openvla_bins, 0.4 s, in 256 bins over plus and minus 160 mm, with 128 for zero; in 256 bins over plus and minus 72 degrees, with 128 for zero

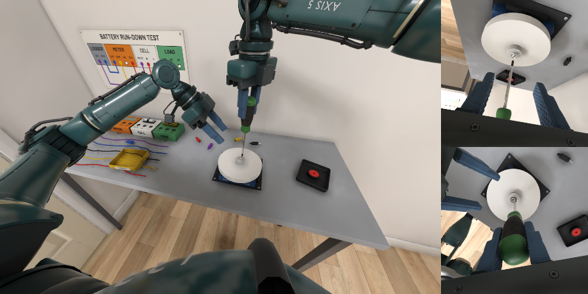R 71 -94 388, 1 77 64, 79 -40 47, 29. L 2 -43 451, 64 64 42, 17 -65 74, 56. Base. Camera 1242, 0 -76 -65

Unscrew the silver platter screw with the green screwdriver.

125 129 127 129 178 171 0 128 128 128 128 128 128 129 128 128 128
